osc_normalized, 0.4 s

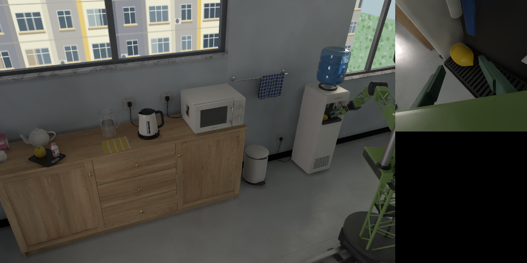R 1110 140 95, 14 82 -56, 99 -17 0, 75. Base. Camera -1830 1349 1568, 86 5 -51, 6 -100 1

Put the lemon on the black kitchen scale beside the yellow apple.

[0.045, 0.199, -0.138, 0.000, 0.000, 0.000, -0.44, 0.000, 0.000, 0.000]
